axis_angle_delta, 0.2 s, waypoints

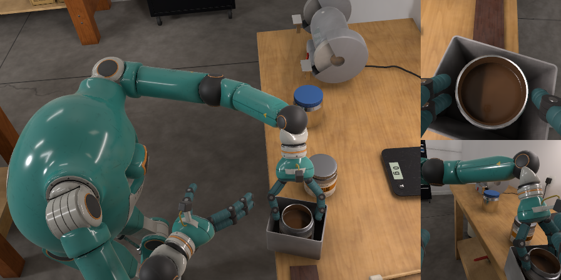R 412 -231 240, 46 87 -17, 88 -44 18, 126, tips 0 -75 146, 12 74 147, -12 74 147. L 589 -198 101, 0 -59 -81, -100 0 0, 84, tips 0 51 145, 12 -50 147, -12 -50 147. Camera 507 -811 1047, -11 68 -73, 99 2 -13

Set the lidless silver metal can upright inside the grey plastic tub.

right position: 0.0 0.0 0.0
left position: 0.0 0.7 2.6; gripper: 8.4; index: 0.0 0.0 0.0; middle: 0.0 0.0 0.0
